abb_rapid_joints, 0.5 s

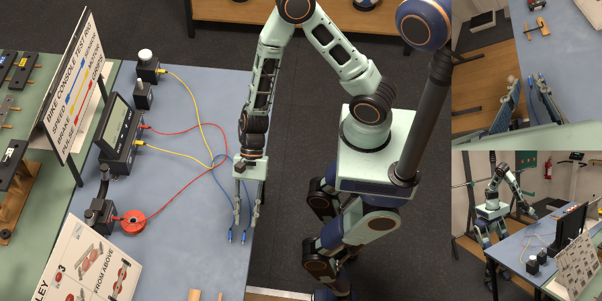R joints 19 37 37 136 -101 -21 24, 343 277 73, -1 68 -73, 100 1 0, 32. Torso joints 395. Base. Camera 207 1069 1523, 13 -57 -81, -99 -17 -4
MoveAbsJ [18.6,37.4,37.4,135.9,-101.3,-20.6,24.3], vmax, fine, tool0;
g_MoveTo 32.2;
Set_torso [394.9];
Set_base [0.0,0.0,0.0];

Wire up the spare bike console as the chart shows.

MoveAbsJ [19.7,48.4,39.5,132.9,-92.2,-14.2,10.3], vmax, fine, tool0;
g_MoveTo 24.4;
Set_torso [394.1];
Set_base [0.2,0.0,0.0];
